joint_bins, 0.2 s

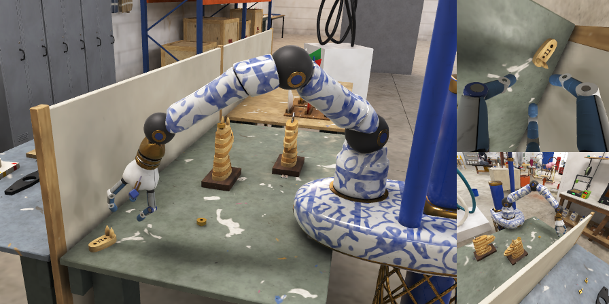R joints -52 51 -33 81 15 36 38, 627 270 100, 41 -7 -91, 88 -24 41, 64, tips 0 -40 147, 34 20 146, -35 20 147. Torso joints 577. Base. Camera 113 1154 627, 26 -90 -35, -96 -28 3

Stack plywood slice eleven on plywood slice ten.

130 162 118 67 133 171 158 115 128 128 128 128 128 128 128 128 128 128 128 128 128
